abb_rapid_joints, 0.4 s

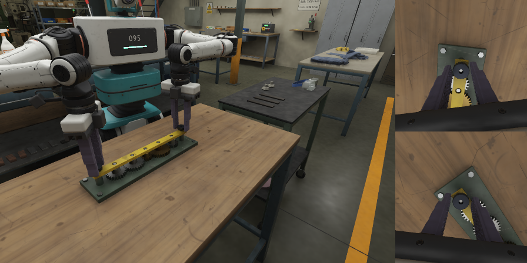R joints 71 56 -66 100 -99 99 166, 468 -309 76, 0 0 -100, -82 58 0, 39. L joints 88 16 -89 97 -92 90 -166, 420 16 75, 0 0 -100, 92 39 0, 35. Torso joints 378. Base. Camera 1001 -416 443, -66 58 -48, 66 76 2
T_ROB_R: MoveAbsJ [70.7,56.0,-66.0,99.9,-99.2,99.4,166.1], vmax, fine, tool0;
T_ROB_R: g_MoveTo 39.1;
T_ROB_L: MoveAbsJ [87.9,16.3,-89.3,97.3,-91.9,90.4,-165.9], vmax, fine, tool0;
T_ROB_L: g_MoveTo 35.0;
Set_torso [378.4];
Set_base [0.0,0.0,0.0];

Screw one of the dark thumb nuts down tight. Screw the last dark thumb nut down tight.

T_ROB_R: MoveAbsJ [71.0,56.2,-66.3,99.9,-99.1,99.3,153.9], vmax, fine, tool0;
T_ROB_L: MoveAbsJ [87.9,16.3,-89.1,97.3,-91.9,90.6,-154.2], vmax, fine, tool0;
T_ROB_L: g_MoveTo 39.1;
Set_base [0.0,-0.1,0.0];
